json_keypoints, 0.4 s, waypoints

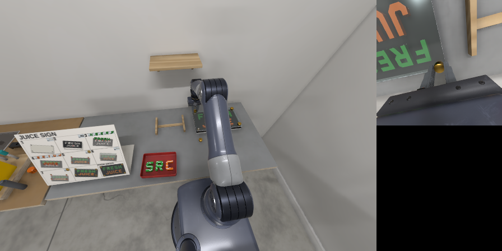R 679 -3 65, 0 0 -100, -5 100 0, 25. Base. Head -8 52. Camera 16 143 749, 61 -9 -79, -14 -99 0
{"arm": {"points": [679.6, -2.5, 185.3, 680.6, -25.0, 65.3, 678.4, 19.6, 65.2]}, "base": [0.0, 0.0, 0.000], "head": [-0.139, 0.909]}

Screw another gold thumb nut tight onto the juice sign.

{"arm": {"points": [681.3, -2.2, 182.5, 682.1, -19.8, 62.6, 680.5, 15.0, 62.5]}, "base": [0.0, -0.1, 0.000], "head": [-0.138, 0.909]}
